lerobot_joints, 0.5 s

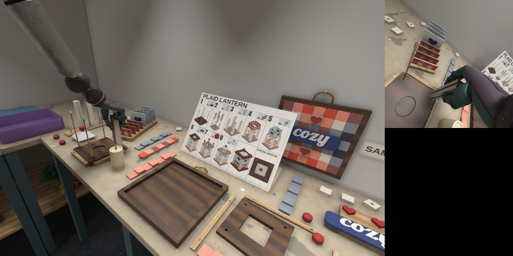R joints -13 41 -2 115 15 -14 -11, 540 93 132, 1 -3 -100, 99 10 1, 18, tips 15 29 124, 23 63 125, 6 63 126, -10 43 56, -22 41 51. Torso joints 777. Base. Camera 239 -646 466, 67 62 -41, 69 -72 4
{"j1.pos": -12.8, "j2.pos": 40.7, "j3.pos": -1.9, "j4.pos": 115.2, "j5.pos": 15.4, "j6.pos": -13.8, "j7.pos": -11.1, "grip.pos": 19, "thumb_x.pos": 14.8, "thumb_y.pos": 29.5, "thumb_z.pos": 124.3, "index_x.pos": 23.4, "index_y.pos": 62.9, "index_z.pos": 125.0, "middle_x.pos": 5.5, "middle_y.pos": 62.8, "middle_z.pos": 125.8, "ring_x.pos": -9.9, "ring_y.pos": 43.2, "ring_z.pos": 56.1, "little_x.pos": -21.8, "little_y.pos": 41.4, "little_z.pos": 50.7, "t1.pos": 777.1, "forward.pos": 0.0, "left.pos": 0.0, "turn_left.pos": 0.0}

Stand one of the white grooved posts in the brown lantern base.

{"j1.pos": -11.7, "j2.pos": 41.3, "j3.pos": -1.4, "j4.pos": 114.5, "j5.pos": 14.7, "j6.pos": -13.7, "j7.pos": -11.0, "grip.pos": 3, "thumb_x.pos": 16.5, "thumb_y.pos": 48.1, "thumb_z.pos": 118.4, "index_x.pos": 23.1, "index_y.pos": 55.3, "index_z.pos": 123.2, "middle_x.pos": 5.6, "middle_y.pos": 53.1, "middle_z.pos": 121.8, "ring_x.pos": -10.1, "ring_y.pos": 42.6, "ring_z.pos": 55.7, "little_x.pos": -21.4, "little_y.pos": 41.4, "little_z.pos": 50.7, "t1.pos": 777.0, "forward.pos": 0.0, "left.pos": 0.1, "turn_left.pos": 0.0}
